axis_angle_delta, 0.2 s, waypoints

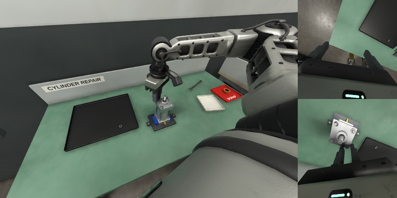R 363 -253 158, 0 0 -100, -36 93 0, 20. L 395 257 253, 0 0 -100, 0 -100 0, 110. Base. Head -33 45. Camera 108 -44 476, 59 -39 -71, -54 -84 0

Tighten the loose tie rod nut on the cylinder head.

right position: -0.2 0.2 0.0; rotation: 0.00 0.00 1.00 28.6
left position: 0.0 0.0 0.0
head: 0.1 0.0
